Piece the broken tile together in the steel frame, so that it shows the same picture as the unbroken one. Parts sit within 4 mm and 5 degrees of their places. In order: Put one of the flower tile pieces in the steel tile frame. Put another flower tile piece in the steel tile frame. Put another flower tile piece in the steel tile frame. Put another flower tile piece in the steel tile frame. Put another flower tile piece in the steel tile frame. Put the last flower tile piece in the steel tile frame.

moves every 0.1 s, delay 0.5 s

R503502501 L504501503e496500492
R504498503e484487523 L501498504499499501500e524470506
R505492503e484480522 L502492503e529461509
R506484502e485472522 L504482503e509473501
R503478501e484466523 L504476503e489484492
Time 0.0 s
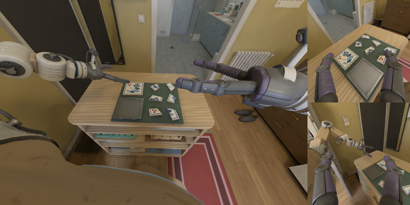C549 R521530295412508547548520585126t500426646i500574647e628562248 L457574358562548562568506427126t500575646i500426647e387503287

R501474501e484462524 L502474503e484485489
R502475502e485463523 L503475503e484486489
R505479503e485467522 L504478503e485487490
R506483503e484471521 L505481503500500500500e485490492
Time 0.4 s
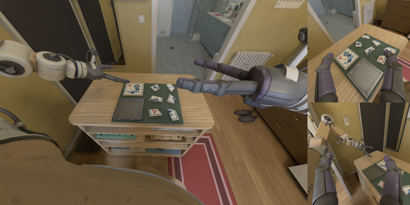C550 R521529296412508547548521585126t500426646i500574647e628561247 L457574359561550562568506427126t500575646i500426647e398492291

R505489502e484477520 L504488503e484495495
R503497502
hold
hold
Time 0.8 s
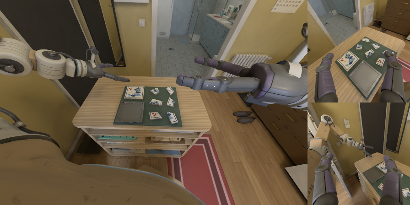C549 R521528296412508547548521585126t500426646i500574647e629560248 L458572359561549562568506427126t500575646i500426647e398493291

hold
hold
B501499497
B504497488
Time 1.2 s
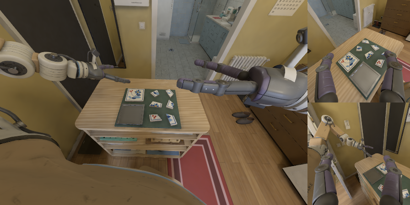C549 R521530296412508547548521585126t500426646i500574647e629561247 L458574359562549562568506427126t500575646i500426647e397495292

B510494474
B515491460
B520488446
B523486436
B526484429
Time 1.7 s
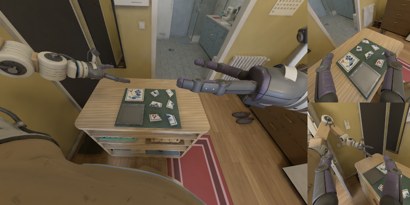C549 R522530296412508547548521585126t500426646i500574647e630561247 L458574359562549562568506427126t500575646i500426647e398494293

B527482426
B526482426
R504501501 B525483428
B523485436
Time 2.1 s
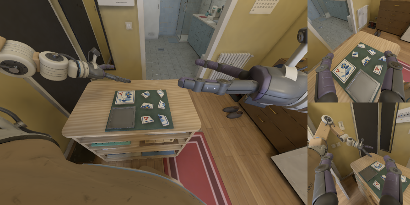C549 R522530297412508547548521585126t500426646i500574647e631561245 L458574360562549562568506427126t500575646i500426647e401494296

B521487445
B516490456
B511493470
B505497485
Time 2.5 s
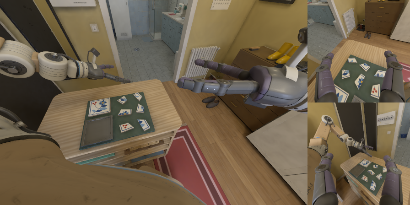C550 R522530296412508547548521585126t500426646i500574647e631561244 L458574359562549562568506427126t500575646i500426647e400494295

hold
hold
hold
hold
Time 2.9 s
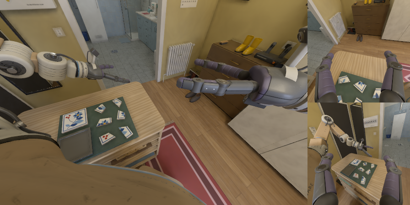C550 R521530296412508547548521585126t500426646i500574647e629561246 L457574359561549562568506427126t500575646i500426647e397494292

R506502503
hold
hold
R503502501500500500500 L504501502
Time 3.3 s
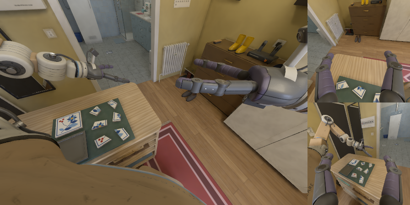C549 R521529296412508547548520585126t500426646i500574647e629561248 L457574359562549562568506427126t500575646i500426647e397494292

R504502501 L503502502499499500500
L499503503497497499500
L492505504494493497500
L484508503490487494500e480510482
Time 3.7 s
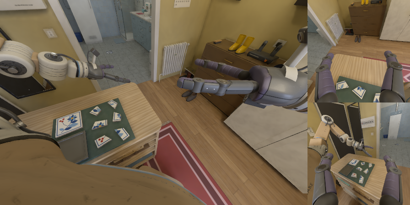C549 R522530296412508547548521585126t500426646i500574647e629561247 L458574359562549562568506427126t500575646i500426647e397494292

L476512502485482492500e476512477
L471515499482478489500e475513475
L467519497479474486500e475515474
L465524493476469483500e475517473
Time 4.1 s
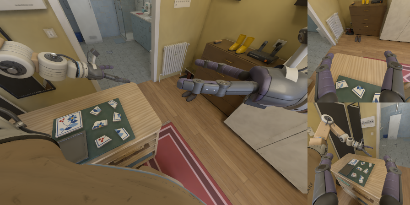C549 R522530296412508547548520585126t500426646i500574647e629561247 L456575359561550562570503429126t500575646i500426647e397494291

L464528489474466480500e475520472
L466531484473463479500e476522472
L469535479472460477500e478524473
L475539474471458476500e481526476
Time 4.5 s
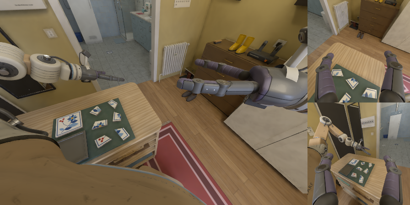C549 R522530296412508547548520585126t500426646i500574647e629561247 L444580359551556566585479452126t500575646i500426647e390498284

L481540471471459476500e483527477
L487541468470458476500e485528480
L493539466471459478500e488527483
L499537466472461481500e490525486
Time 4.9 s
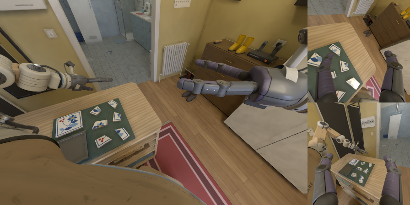C549 R522530296412508547548520585126t500426646i500574647e629561247 L427592352536568564582445512126t500575646i500426647e381506275

L503534466473462483500e492525488
L505530468475466486500e494522490
L507526472477470489500e495519492
L508522474479472492500e497518494
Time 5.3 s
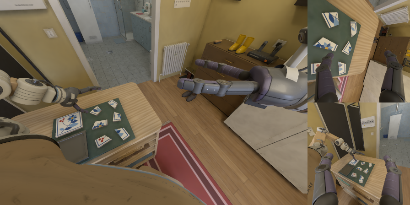C549 R522530296412508547548520585126t500426646i500574647e629561247 L418609338528581552534441573126t500575646i500426647e375518269

L508517478482477495500e498512495
L507513482486482496500e499508493
L506510487489486498500e498506491
L506507491492490499500e498504490
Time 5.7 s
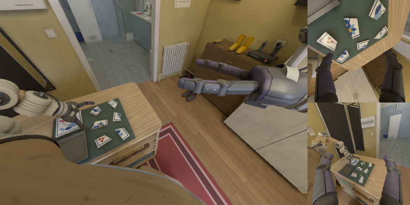C549 R522530296412508547548520585126t500426646i500574647e629561247 L417623323526590534477471593126t500575646i500426647e372529268

L505504495495494500500e499502490
L504501499497498500500
hold
hold
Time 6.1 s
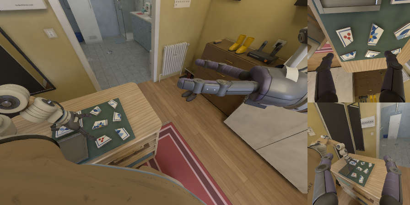C549 R522530296412508547548520585126t500426646i500574647e629561247 L418630314525595521447495585126t500575646i500426647e372534270

hold
hold
hold
L506501501
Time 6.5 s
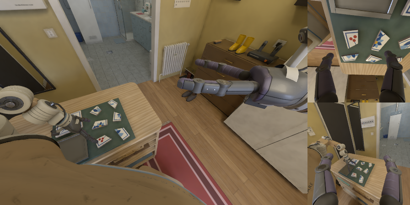C549 R522529296412508547548520585126t500426646i500574647e629561247 L419631312524595517441500581126t500575646i500426647e372535270

hold
L506500501
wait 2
L506501499t500498500i500503500
L509503497t500488500i500512500
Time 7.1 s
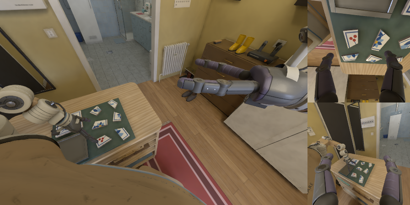C549 R522529296412508547548520585126t500426646i500574647e629561247 L419631312524595517441500581126t500575646i500426647e372536271

L514508493t500488500i500512500
L518512490t500490500i500511500
L516516491t500493500i500511500
L512520493t500494500i500511500
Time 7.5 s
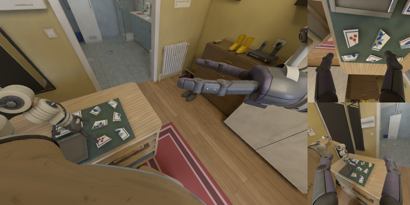C549 R522529296412508547548520585126t500426646i500574647e629561247 L420631312524595517441500581126t500574646i500427647e372536271

L506521497t500495500i500511500
L504521499t500494500i500511500
L503518500t500493500i500511500
L503514501t500492500i500504500
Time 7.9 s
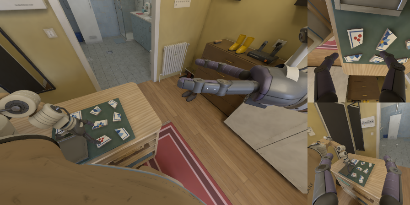C549 R522529296412508547548520585126t500426646i500574647e629561247 L424636308524595517441500581102t500560646i500442647e373538275

L503509501t500492500i500504500
L504505501t500492500
Lt500501500i500507499
Lt500490499i500524496
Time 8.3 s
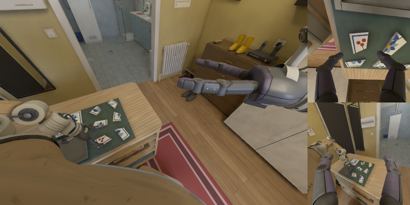C549 R522529296412508547548520585126t500426646i500574647e629561247 L425645307524595517442500581080t500552647i500455647e374540280

Lt500500499i500502500
Lt500497500i500494501
hold
hold
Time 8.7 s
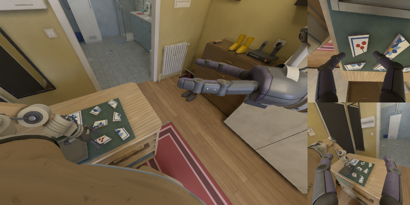C549 R522529296412508547548520585126t500426646i500574647e629561247 L425647307524595517442500581068t500544647i500460647e375541282

L503502501
L503505501499500501500
L503510501
L503515501
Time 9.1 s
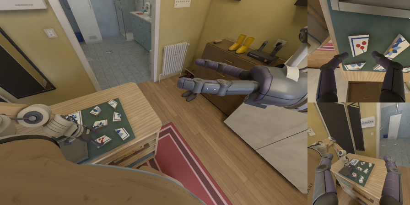C549 R522529296412508547548520585126t500426646i500574647e629561247 L425647307524595517441500581062t500541646i500462647e374541282

L502517501
L503517500
L503512500
L503507501
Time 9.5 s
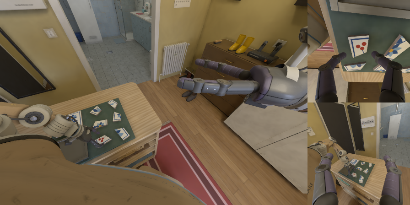C549 R522529296412508547548520585126t500426646i500574647e629561247 L425649307524596517442500581064t500541646i500460647e375542283

hold
Li500499500
hold
hold
